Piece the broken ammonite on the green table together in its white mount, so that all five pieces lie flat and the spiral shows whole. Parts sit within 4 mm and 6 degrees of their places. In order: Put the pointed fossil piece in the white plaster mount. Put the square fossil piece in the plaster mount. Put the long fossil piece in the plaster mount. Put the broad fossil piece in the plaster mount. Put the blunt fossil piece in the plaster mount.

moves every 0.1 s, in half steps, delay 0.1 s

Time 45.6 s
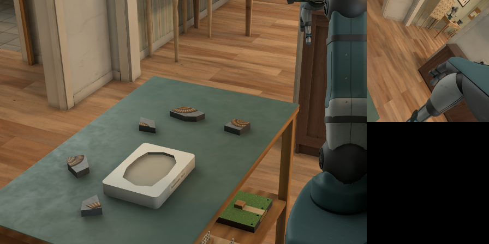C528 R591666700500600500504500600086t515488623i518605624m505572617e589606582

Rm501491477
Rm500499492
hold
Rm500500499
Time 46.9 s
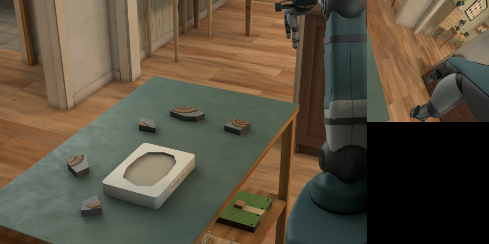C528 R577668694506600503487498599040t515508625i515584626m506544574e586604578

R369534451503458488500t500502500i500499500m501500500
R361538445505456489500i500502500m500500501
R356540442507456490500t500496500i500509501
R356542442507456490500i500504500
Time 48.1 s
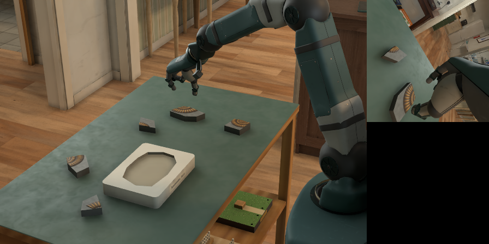C528 R493694661514594531411499545037t515511625i515582626m506544574e565605573

R397538452511468495500
R416532460509474497500
R434526470507480497500
R454520479504486498500
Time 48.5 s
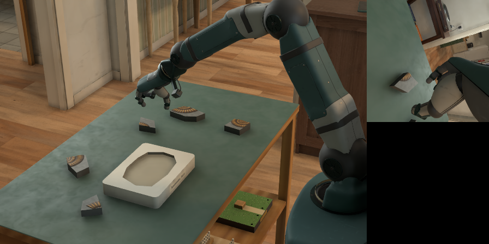C528 R471702652510591541403500523037t515511625i515582626m506544574e553611575

R473516487503492499500
hold
hold
R498500499
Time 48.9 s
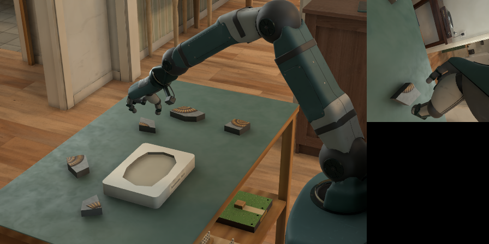C528 R468705651508590542402500519037t515511625i515582626m506544574e551612576

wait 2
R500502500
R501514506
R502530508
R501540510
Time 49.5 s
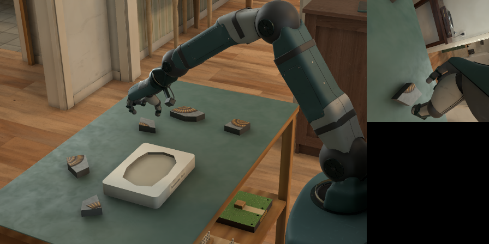C528 R468707651508590542402500519037t515511625i515582626m506544574e550613576

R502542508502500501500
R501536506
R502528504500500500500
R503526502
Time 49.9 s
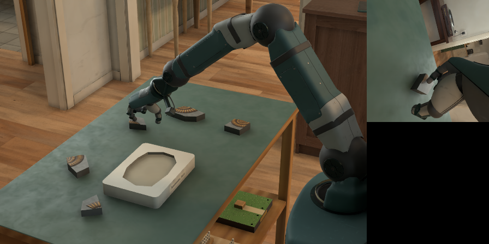C528 R467713653507590544402498520037t515511625i513583625m506544574e547616579

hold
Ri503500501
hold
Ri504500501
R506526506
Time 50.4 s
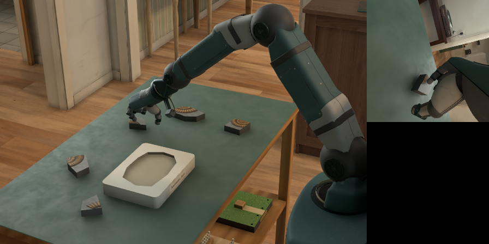C528 R467713652506589545402497520036t515511625i513582625m506544574e547616579

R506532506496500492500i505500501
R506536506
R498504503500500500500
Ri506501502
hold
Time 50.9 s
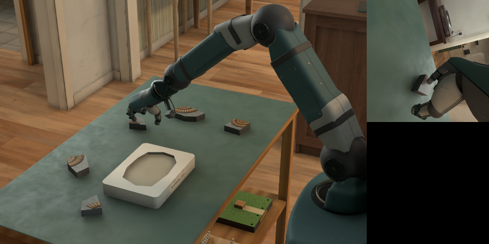C528 R466713652504589546402494520036t515511625i516581625m506544574e548616579

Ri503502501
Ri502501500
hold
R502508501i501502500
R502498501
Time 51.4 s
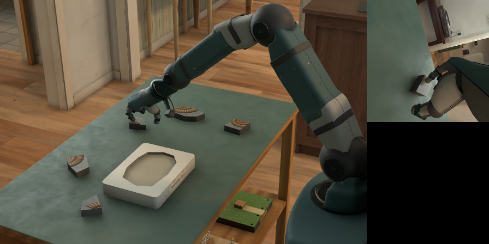C528 R466713653504589546402495520036t515511625i517582626m506544574e548616579

R499486502501498496500
R487476505507490493500i500501500
R476474508516482491500i498499499
R470482509521478490500i497499499
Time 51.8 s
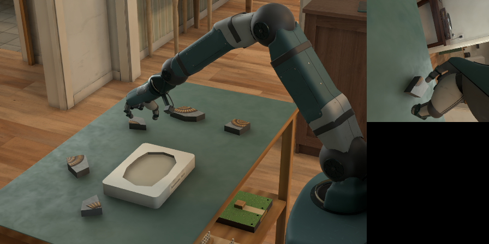C528 R464709654505586550401498513037t515511625i517583626m506544574e547615578

R472486510520478492500
R482492505513486495500
hold
R498500499
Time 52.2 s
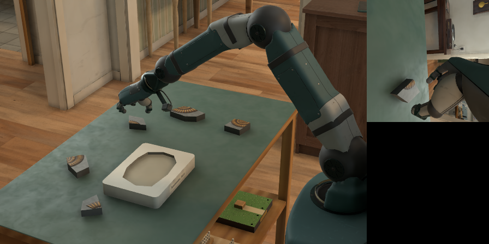C528 R460707655503581559400502502037t515511625i515582625m506544574e546616578

hold
R500502500
R501516503
R501532506
R501540506
